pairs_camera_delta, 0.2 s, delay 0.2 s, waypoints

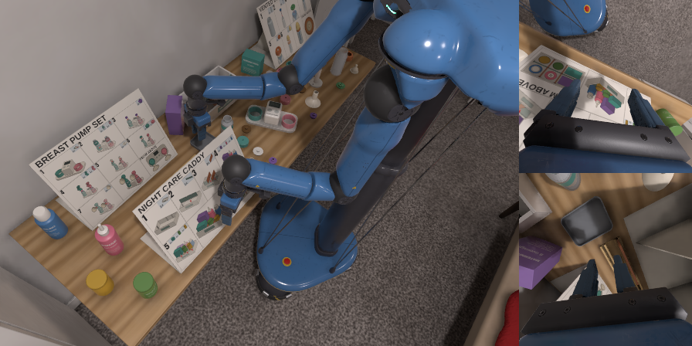R -221 -145 1232, -10 54 83, 60 70 -38, 30. L -83 112 1055, -10 54 83, -35 76 -54, 84. Base. Camera 1131, 10 -54 -83

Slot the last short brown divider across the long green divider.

R: position x=-10 y=+69 z=-3 rotation rx=+1.3 ry=-8.1 rz=-11.8 | L: position x=-1 y=+0 z=+0 rotation rx=-0.1 ry=-0.6 rz=-0.4 | base forward=+0 left=+0 turn_left=+0.0
